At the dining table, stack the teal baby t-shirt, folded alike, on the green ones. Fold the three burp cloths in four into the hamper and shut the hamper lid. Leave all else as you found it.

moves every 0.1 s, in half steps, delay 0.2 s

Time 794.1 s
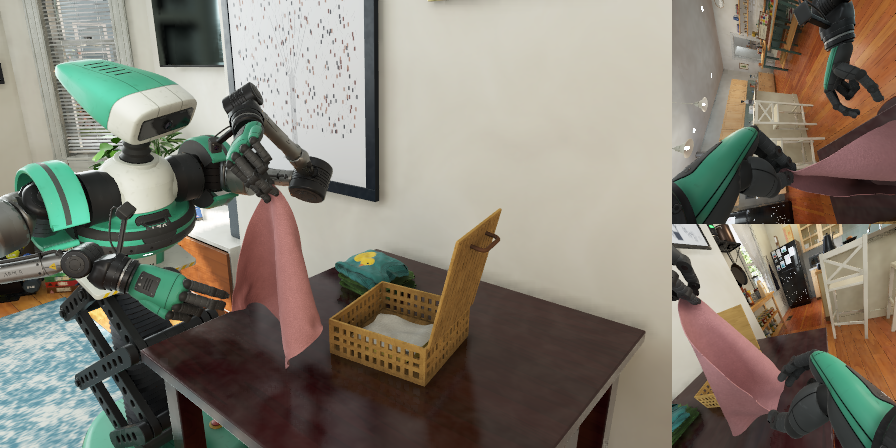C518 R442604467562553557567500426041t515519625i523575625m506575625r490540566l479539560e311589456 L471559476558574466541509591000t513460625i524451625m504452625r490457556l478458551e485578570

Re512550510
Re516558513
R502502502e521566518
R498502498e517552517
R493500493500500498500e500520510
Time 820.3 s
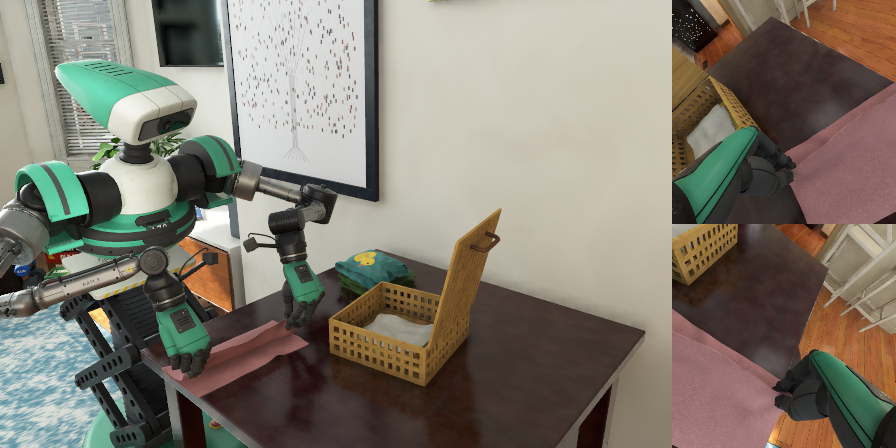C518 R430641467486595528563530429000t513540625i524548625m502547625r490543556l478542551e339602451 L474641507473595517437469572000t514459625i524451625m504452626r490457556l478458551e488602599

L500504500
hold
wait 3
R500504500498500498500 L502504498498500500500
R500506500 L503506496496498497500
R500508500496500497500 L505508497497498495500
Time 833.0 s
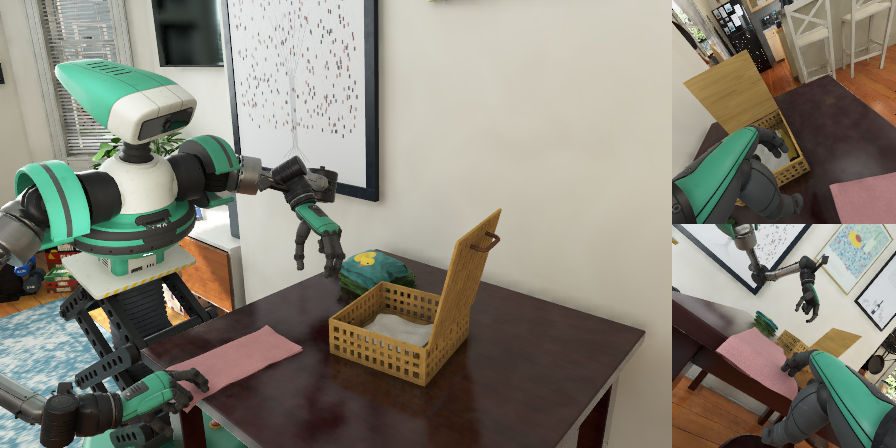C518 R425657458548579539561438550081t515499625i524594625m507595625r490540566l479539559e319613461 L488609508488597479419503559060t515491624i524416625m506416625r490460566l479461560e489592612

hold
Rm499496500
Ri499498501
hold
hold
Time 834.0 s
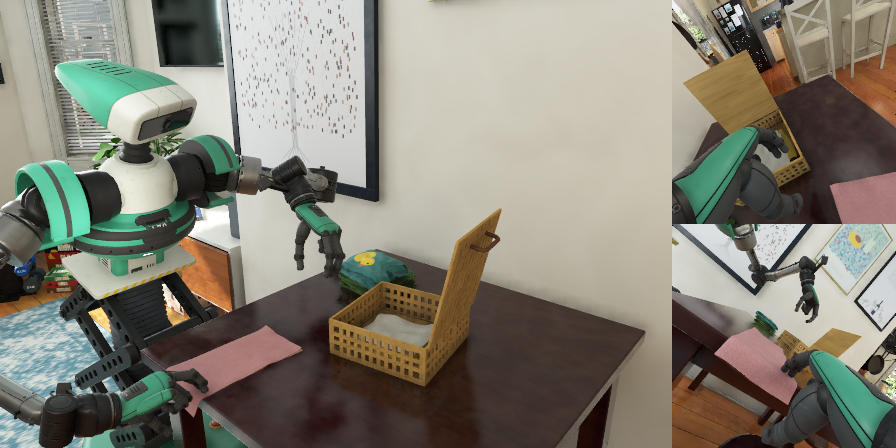C518 R425657458548579539561438550080t515499625i523594626m506594626r490540566l479539559e319613461 L488609508488597479419503559060t515491624i524416625m506416625r490460566l479461560e489592612

R500496500508502489500i501501500m500502500
R498502498513502486500
R497506495513500482500t500501500i500500499m500497500e507534519
R495506493514500480500t500504500i500498500e509544528
R495508493516502480500i500497500m500495500
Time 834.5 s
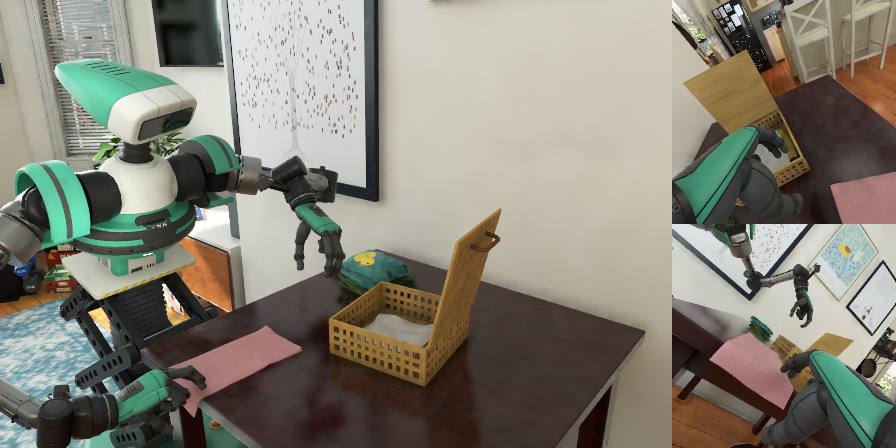C518 R425655458553573543557432546079t515499625i524593626m506593626r490540566l479539559e319614462 L488609508488597479419503559060t515491624i524416625m506416625r490460566l479461560e489592612

R495508493516502480500t500503500i500495500e515540527
R495508495516502480500t500503500i500497500e521542532
R497510495514502480500t500501500i500501500e525540531
R499508496514502480500t500504500i500499500m500497499r500500499e528536527
R498510500516500480500t500501500m501500500r499500500e530534528
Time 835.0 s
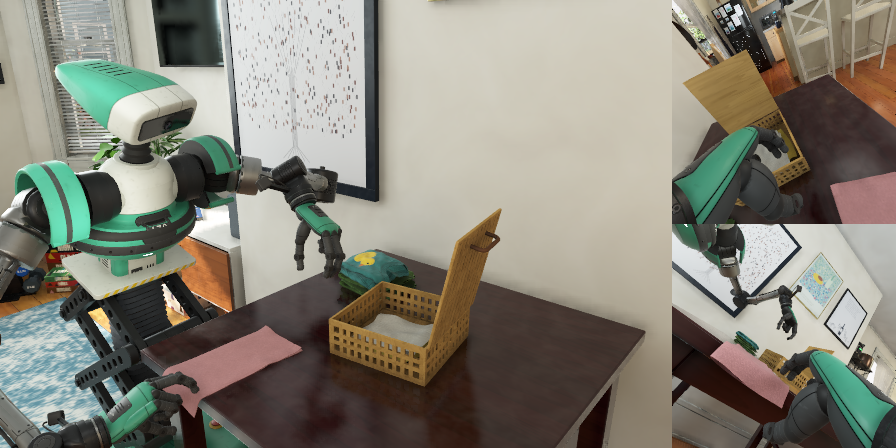C518 R424656456566555551543417534069t515504625i524589626m506588626r490540566l479539559e323627470 L488609508488597479419503559060t515491624i524416625m506416625r490460566l479461560e490592612

R498508500516500480500t500502500i500499500m500499500e532530526
R500508500515502482500t501509500i499496500m500496500r500500498l500501498e536528527
R500508500513502482500t500501500i499500500m500499500r501500500l500501500e536524525
R500510502514500480500t500498500i500500499m500502500r500500501l500500501
R500510502516500480500i500501500
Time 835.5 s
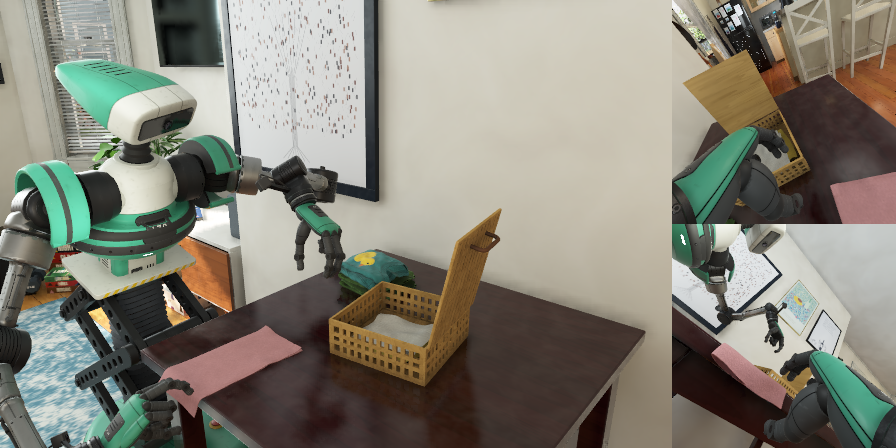C518 R423656456575536556529407522066t515506625i524588626m506586625r490540566l479539559e333636478 L488609508488597479419503559060t515491624i524416625m506416625r490460566l479461560e490592612

R502508500516502480500
R502508502513502482500
R504506503511502484500
R505506505511500486500
R512504512e517510517
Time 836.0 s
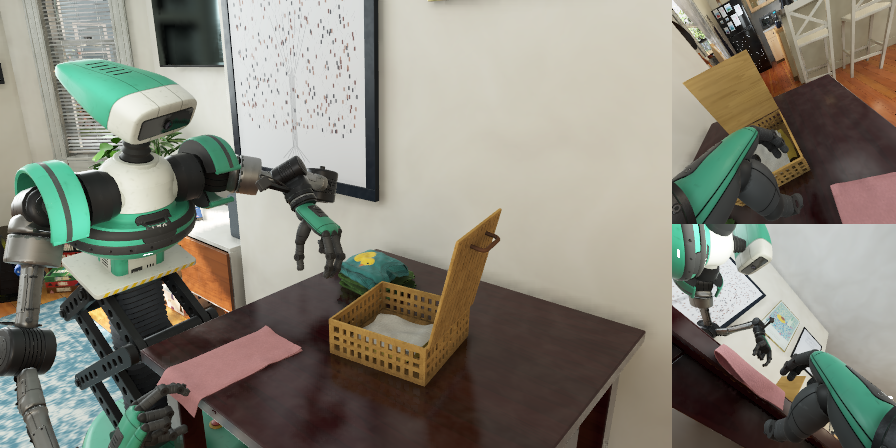C518 R424657456580512558509401507066t515507625i523587626m506587625r490540566l478539560e343639481 L488609508488597479419503559060t515491624i524416625m506416625r490460566l479461560e489592612

R517502519e504512521
R517500519
R514500513
R509502508
hold
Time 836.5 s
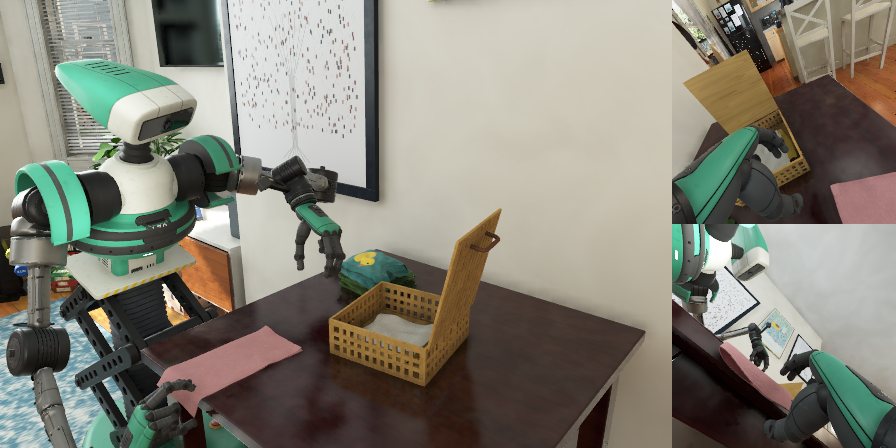C518 R427657460581504558503400503066t515506625i523587626m506587625r490540566l478539560e347641485 L488609508488597479419503559060t515491624i524416625m506416625r490460566l479461560e489592612

hold
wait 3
R498504498
hold
R500504498
hold
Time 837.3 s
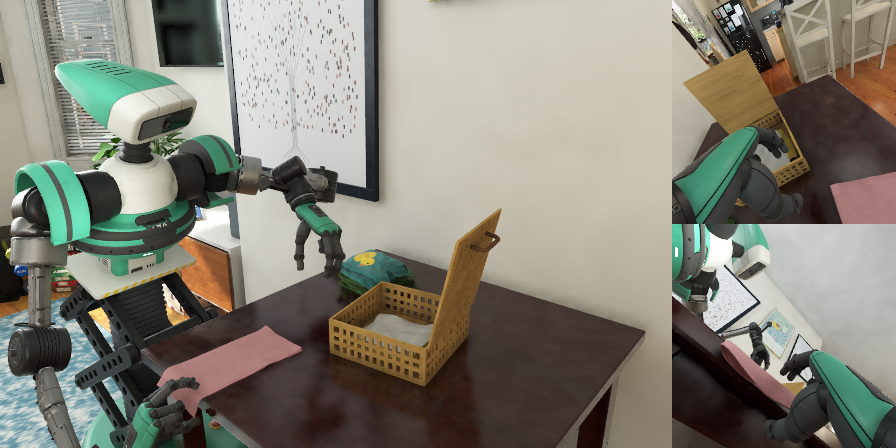C518 R428657461581504558503400503066t515506625i523587626m506587625r490540566l478539560e347641485 L488609508488597479419503559060t515491624i524416625m506416625r490460566l479461560e489592612

hold
hold
R502500502
R502498502
R502496502
R504494503
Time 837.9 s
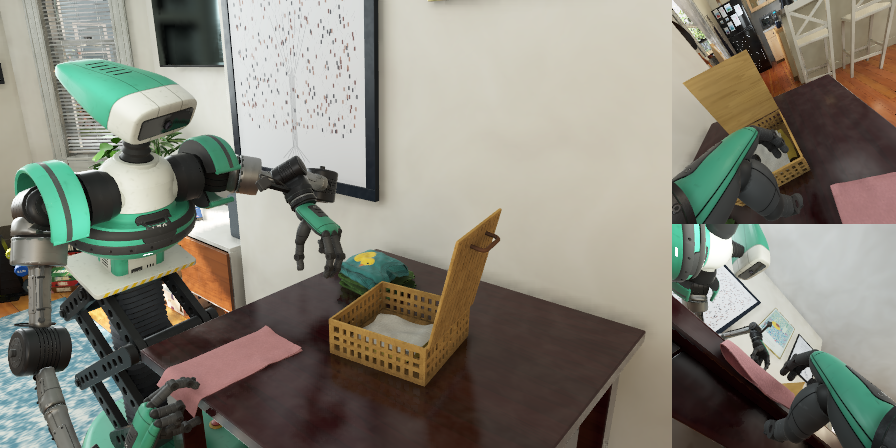C518 R428657461581504558503400503066t515506625i523587626m506587625r490540566l478539560e347641485 L488609508488597479419503559060t515491624i524416625m506416625r490460566l479461560e489592612

R502492502
R500492502
R500492500
R498492498
R497492495
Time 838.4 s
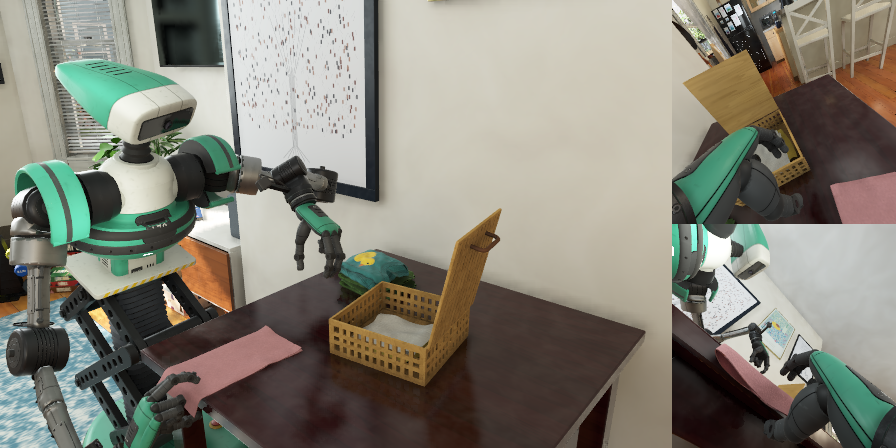C518 R428654462581504558503400503066t515506625i523587626m506587625r490540566l478539560e346642486 L488609508488597479419503559060t515491624i524416625m506416625r490460566l479461560e489592612

R495494495
R495496493
R493498493
R494498491
R493498493
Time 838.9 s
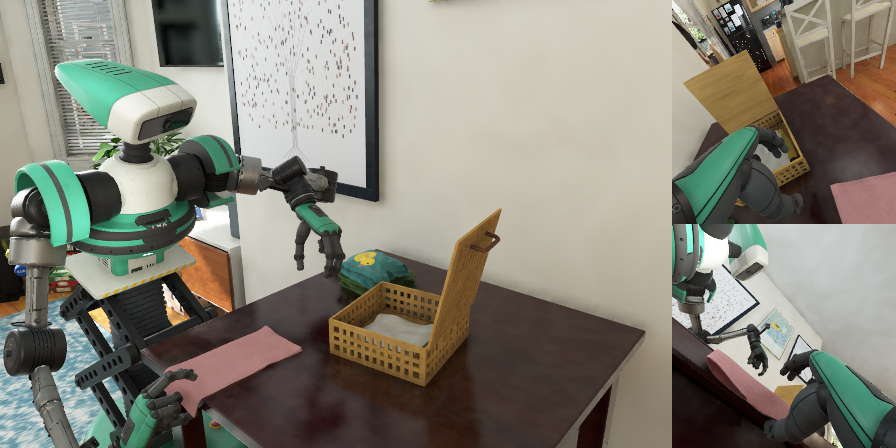C518 R427652460581504558503400503066t515506625i523587626m506587625r490540566l478539560e344642486 L488609508488597479419503559060t515491624i524416625m506416625r490460566l479461560e489592612

R493496493
R493496493
R495496495
R497494495
R497494495
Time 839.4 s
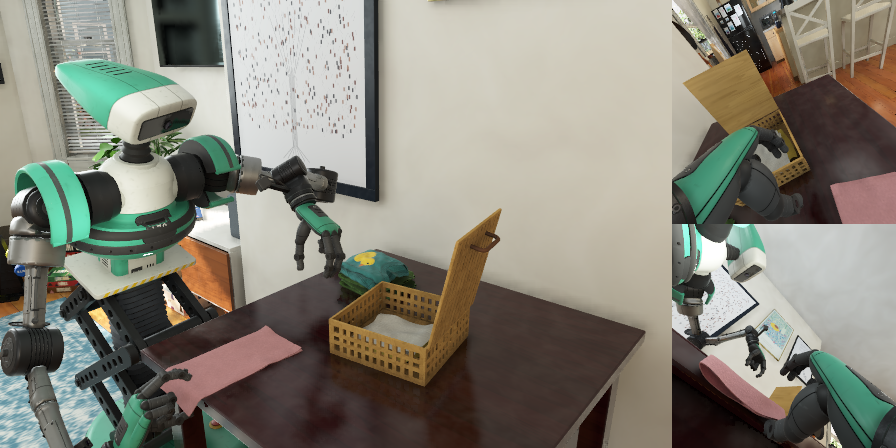C518 R426651458581504558503400503066t515506625i523587626m506587625r490540566l478539560e343641486 L488609508488597479419503559060t515491624i524416625m506416625r490460566l479461560e489592612

R496496497
R498498500
hold
hold
R502502500m500498500
